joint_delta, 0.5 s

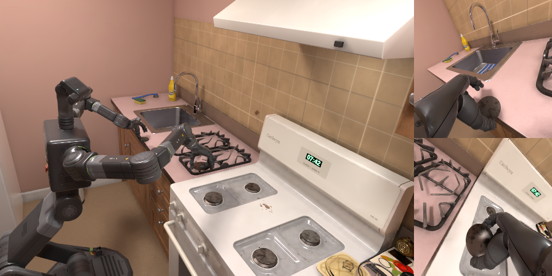R joints 118 53 -104 98 74 -72 58, 567 -283 1032, 0 0 -100, 98 -18 0, 77, tips 15 1 124, 21 94 125, 4 93 126, -10 41 111, -27 93 108. L joints 115 70 -121 130 32 -84 127, 481 350 945, 42 -3 -91, -58 -78 -25, 83, tips 15 1 125, 21 -97 126, 4 -97 125, -11 -43 111, -29 -93 108. Torso joints 250. Base. Camera -53 -1365 1756, 46 78 -42, 87 -49 5

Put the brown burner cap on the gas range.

R500500500500500500500485t500522500i499491501m501491499r500500500l499502499 L479488473492471513534501t500500500i500500500m500500500r500501499l501498500 B500500500
